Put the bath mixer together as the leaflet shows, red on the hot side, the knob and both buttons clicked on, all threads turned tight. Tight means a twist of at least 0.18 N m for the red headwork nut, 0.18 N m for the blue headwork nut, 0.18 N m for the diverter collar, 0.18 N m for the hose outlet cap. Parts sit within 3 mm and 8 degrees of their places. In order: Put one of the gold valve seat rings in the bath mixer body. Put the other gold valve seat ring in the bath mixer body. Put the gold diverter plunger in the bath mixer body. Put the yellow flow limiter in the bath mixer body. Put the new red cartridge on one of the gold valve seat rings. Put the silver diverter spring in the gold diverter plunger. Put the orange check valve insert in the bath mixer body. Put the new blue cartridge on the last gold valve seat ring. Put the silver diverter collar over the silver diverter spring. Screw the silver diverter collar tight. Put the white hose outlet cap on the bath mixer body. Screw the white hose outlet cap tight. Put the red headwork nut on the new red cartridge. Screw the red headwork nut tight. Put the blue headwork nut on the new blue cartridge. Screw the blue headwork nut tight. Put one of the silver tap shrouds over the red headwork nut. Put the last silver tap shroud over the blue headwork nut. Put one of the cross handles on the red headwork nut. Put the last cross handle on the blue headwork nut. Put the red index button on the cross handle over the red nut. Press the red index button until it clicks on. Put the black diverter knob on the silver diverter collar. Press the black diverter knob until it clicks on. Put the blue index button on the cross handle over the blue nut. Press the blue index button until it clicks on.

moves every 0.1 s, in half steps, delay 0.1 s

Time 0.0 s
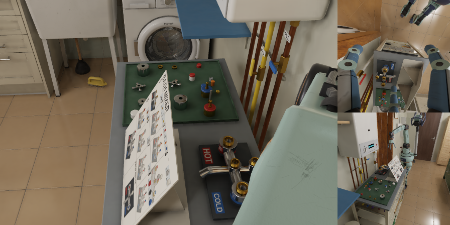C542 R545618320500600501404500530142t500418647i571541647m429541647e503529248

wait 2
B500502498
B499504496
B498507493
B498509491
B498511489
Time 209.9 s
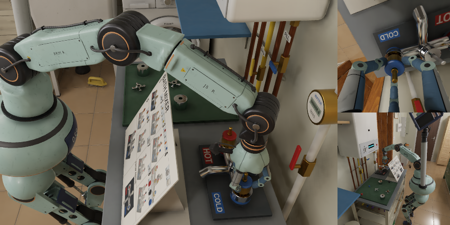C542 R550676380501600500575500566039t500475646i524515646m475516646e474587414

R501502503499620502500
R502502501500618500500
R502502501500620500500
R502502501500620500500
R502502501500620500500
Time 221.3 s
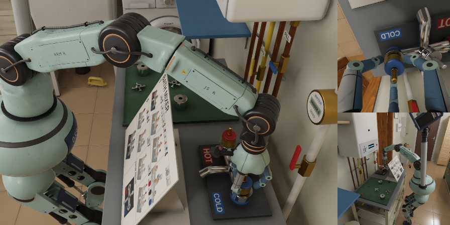C542 R550677380501600500552500585051t500467646i529516646m471517647e475588414

R500500500500380500500
R500500500500380500500
R502500501502380501500
R502500501502388501500
R500500500500430500500
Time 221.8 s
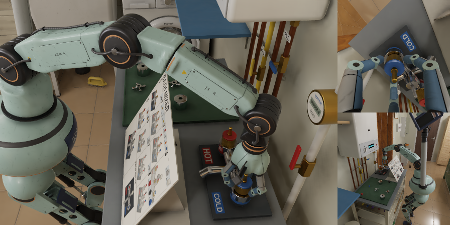C542 R550677380500600500445500583051t500467646i529516646m471517647e475589414

R500500500
hold
hold
R500500500500510500500t500505500i496498500m505497499
R500500500500520500500
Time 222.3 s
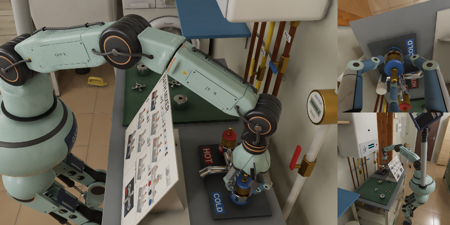C542 R550677380500600500423500563050t500467646i529516646m471517647e475589414

R500500500500536500500t500505500i496498500m505497500
R498500499500554500500t500505500i496498500m500501500
R498500499500580500500t500500501i499500500m501499500
R498500499500602500500t500503499i495498498m506496498
R500500500500614500500t500506497i491496496m511492496
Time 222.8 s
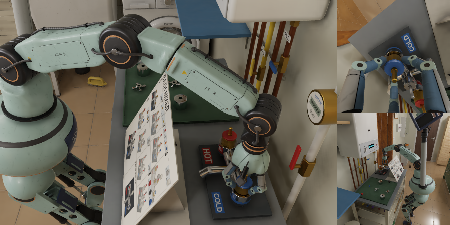C542 R550677380500600500455500589043t500472647i526514647m473516647e475589414

R500500500497616501500t500509496i488493495m513492495
R500500500497612501500
R500500500500614500500m511493495
R500500500500614500500i488495496
R500500500500616500500
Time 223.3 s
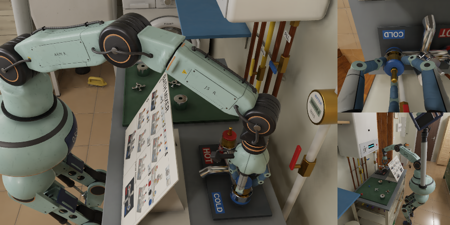C542 R550678380500600500556500583039t500474646i525513646m476515646e475588414

R500500500498616499500m509492496
R500498500497614501500
R500498500499612502500
R501500498500614500500
R501500498500614500500
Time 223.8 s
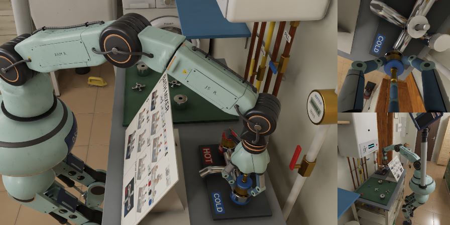C542 R550678380500600499598500480039t500473646i524513646m476514646e475589414

R500500500500614500500
R500500500497614501500
R500498500497614501500
R500498500500616500500
R499500497500614500500
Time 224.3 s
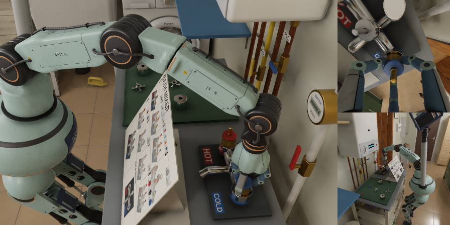C542 R550678380499600499540500408039t500473646i524513646m476514646e475589414

R501500498500612500500
R500498500499614502500
R500498500499614502500
R501500498497614501500
R500498500498614499500
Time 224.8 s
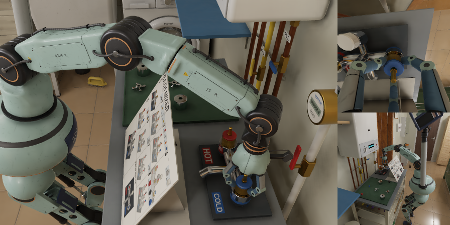C542 R551678380499600501439500421039t500473646i524513646m475514646e475590414

R500498500498614499500i490495496m512494495
R501500498500614500500
R501498498500606500500
R500498500499568502500
hold
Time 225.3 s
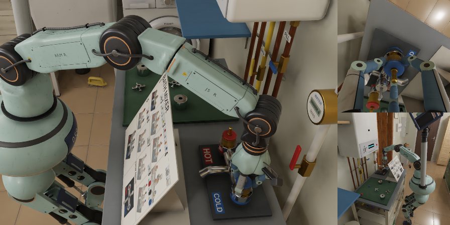C542 R551678380500600501402500519039t500474646i524513646m475514646e475589414

R500498500500504500500
hold
hold
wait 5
R500496500t500504499i495497498m506496498
R500494500500492500500t500501500i499500500m501500500
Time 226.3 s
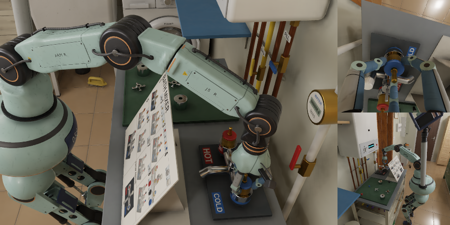C542 R551678380500600500403500524039t500474646i524513646m476514646e475589414

R500496500500450500500t500498500i502501500m498501500
R500498500500406500500t500496500i503502500m497502500
R500502500502386501500t500496500i503501500m497502500
R500502500503380499500
R499502502503380499500t500498500i502501500
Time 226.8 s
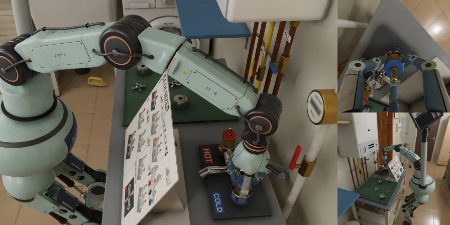C542 R551677380500600500406500467046t500470646i527515646m472516647e475590414

R499500502500382500500t500498500
R499500502500382500500
R500500500501382498500
R498500499503380499500t500499500
R498500499502382501500
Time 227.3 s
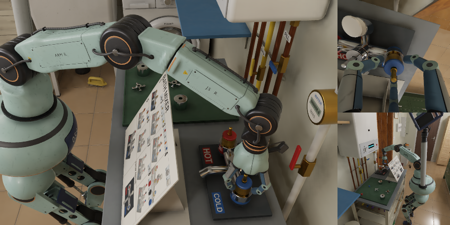C542 R550677380500600500488500401050t500467646i529516646m471517647e475589414

R500500500500384500500
R500500500500380500500
R498500499502380501500
R498500499502380501500
R500500500501382498500
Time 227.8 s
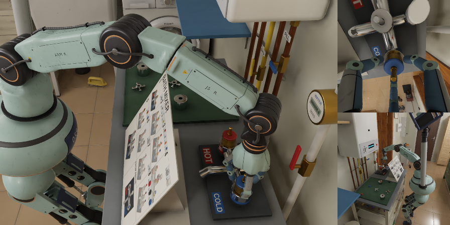C542 R550677380499600499584500445051t500466646i529516646m471517647e475589414

R500500500501380498500
R498500499500380500500
R501500498500380500500
R501500498502382501500
R500500500502382501500
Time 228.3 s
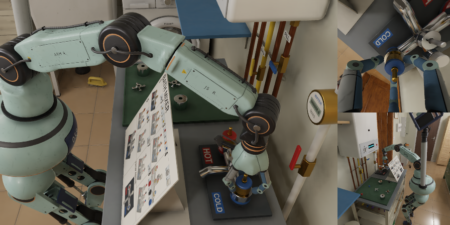C542 R550677380501600499586500551051t500466646i529516646m471517647e475588414

R500500500500382500500
R500500500500384500500
R502500501501382498500
R503500499501390498500
R501500498500430500500
